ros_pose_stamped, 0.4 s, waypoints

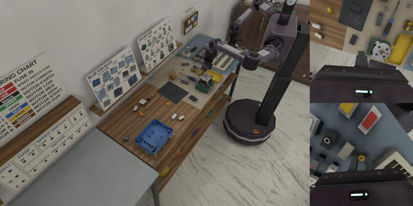R 377 -271 14, 0 0 -100, -50 87 0, 20. L 512 375 237, 20 7 -98, -7 -99 -8, 0. Base. Camera 279 1714 1440, 30 -58 -76, -92 -39 -6
right_pose: {position: {x: 0.3774, y: -0.2706, z: 0.0142}, orientation: {x: 0.258, y: -0.966, z: 0.000, w: 0.002}}
right_gripper: {position: 0.0201}
left_pose: {position: {x: 0.5118, y: 0.3745, z: 0.2372}, orientation: {x: -0.994, y: 0.041, z: -0.097, w: 0.037}}
left_gripper: {position: 0.0000}
base: {forward: 0.0000, left: 0.0000, turn_left: 0.000}

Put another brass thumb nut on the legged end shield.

right_pose: {position: {x: 0.3903, y: -0.2419, z: 0.1438}, orientation: {x: 0.350, y: -0.937, z: 0.001, w: 0.002}}
right_gripper: {position: 0.0000}
left_pose: {position: {x: 0.5115, y: 0.3742, z: 0.2374}, orientation: {x: -0.994, y: 0.041, z: -0.097, w: 0.036}}
base: {forward: 0.0000, left: -0.0001, turn_left: 0.000}
